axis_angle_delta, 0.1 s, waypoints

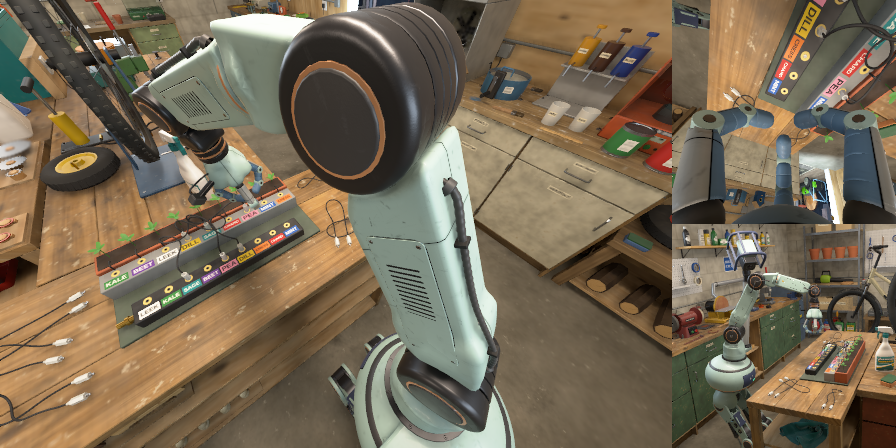R 481 94 1111, 2 -22 -97, 100 -4 3, 25, tips 0 -21 133, 18 10 132, -18 10 132. Base. Camera 34 165 1510, 50 -37 -78, -60 -80 0

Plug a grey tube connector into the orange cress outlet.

position: -2.6 -6.8 0.0; rotation: 0.16 0.54 0.83 16.4; thumb: 0.0 0.0 0.0; index: 0.1 0.1 0.0; middle: -0.1 0.1 0.0
base: 0.0 0.0 0.0
